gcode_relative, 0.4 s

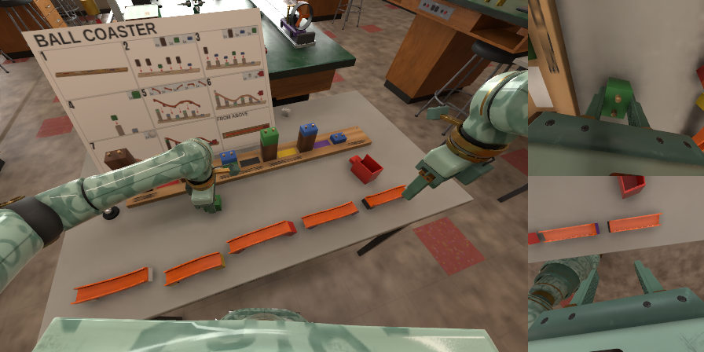R 397 -336 954, -1 -1 -100, 42 -91 0, 64. L 441 165 781, 0 0 -100, -99 -12 0, 35. Base. Head 1 54. Camera 157 2 1320, 59 1 -81, 2 -100 0

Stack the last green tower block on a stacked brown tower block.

T2 G91 G1 X1.0 Y3.2 Z29.5 A0.0 B0.1 C0.2 S22.2
